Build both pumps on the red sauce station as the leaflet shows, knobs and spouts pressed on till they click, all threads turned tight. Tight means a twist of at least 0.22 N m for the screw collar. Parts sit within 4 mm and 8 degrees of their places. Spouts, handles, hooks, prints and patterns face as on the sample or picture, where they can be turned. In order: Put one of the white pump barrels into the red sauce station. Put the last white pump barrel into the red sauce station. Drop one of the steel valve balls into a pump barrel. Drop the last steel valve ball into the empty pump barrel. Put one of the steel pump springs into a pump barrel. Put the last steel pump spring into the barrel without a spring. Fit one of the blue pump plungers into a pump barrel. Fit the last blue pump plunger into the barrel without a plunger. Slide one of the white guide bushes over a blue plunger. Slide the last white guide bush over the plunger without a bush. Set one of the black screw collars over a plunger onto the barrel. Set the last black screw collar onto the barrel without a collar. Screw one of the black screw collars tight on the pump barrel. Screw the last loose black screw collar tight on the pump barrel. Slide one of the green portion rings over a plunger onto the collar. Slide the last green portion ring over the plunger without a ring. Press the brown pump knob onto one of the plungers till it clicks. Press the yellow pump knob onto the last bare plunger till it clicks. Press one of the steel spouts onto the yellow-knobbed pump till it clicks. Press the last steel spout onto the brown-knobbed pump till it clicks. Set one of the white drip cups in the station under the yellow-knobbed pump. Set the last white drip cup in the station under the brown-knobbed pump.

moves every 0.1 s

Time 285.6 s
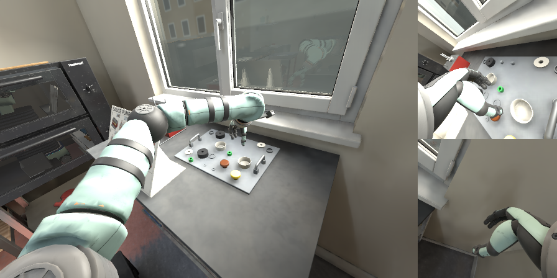C532 R622543320500600501584500555052t512507604i520571605m506571605e590524236 L514591384501600500543500410051t512493605i520429605m506429605e456538331 E538523

L453510521500488501500
L453510521500489500500
L453510521500489500500
L452510521500489501500
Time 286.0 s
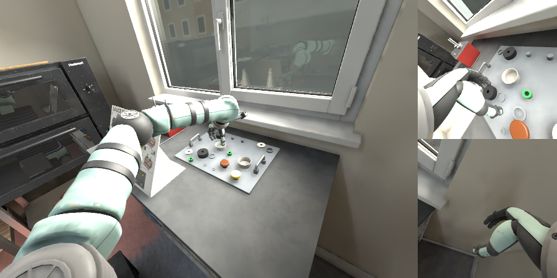C532 R622543320500600501584500555052t512507604i520571605m506571605e590524236 L493597394501600500558499419051t512493605i520429605m506429605e446541331 E538523

L454510520500489500500
L459508517501489500500
L466506514501490501500e498504500
L473504511500489501500
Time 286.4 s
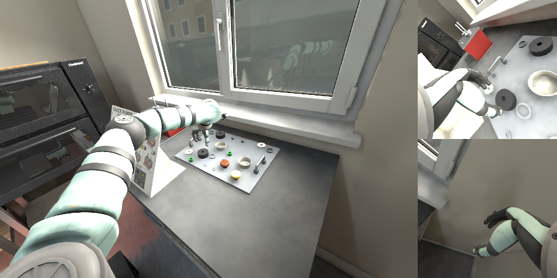C532 R622544320500600501584500554052t512507604i520571605m506571605e590524236 L477601402501600500571500429051t512493605i520429605m506429605e441543331 E538523

L479503508500487500500
L483504506501490500500
L483504507501493500500
L475508510500495500500
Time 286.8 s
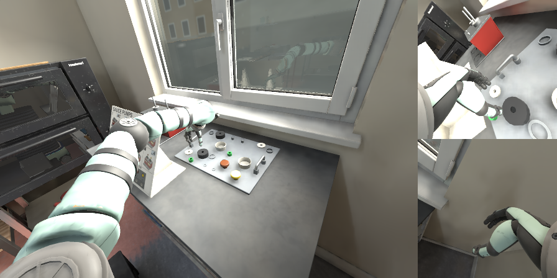C532 R622544320500600501584500554052t512507604i520571605m506571605e590524236 L469603406501600500580499439051t512493605i520429605m506429605e442546331 E538523

L468514513500497500500
L473517511501498501500
L483517506501498501500
L492509502
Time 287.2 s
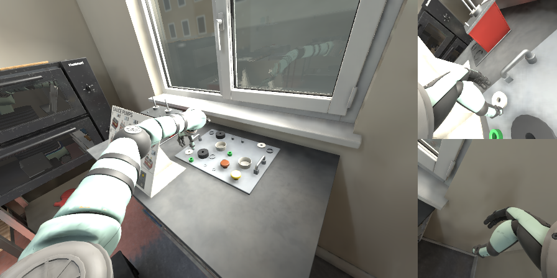C532 R622544320500600501584500555052t512507604i520571605m506571605e590524236 L458612411500600500582500443051t512493605i520429605m506429605e442551332 E538523

L498501499
hold
hold
hold
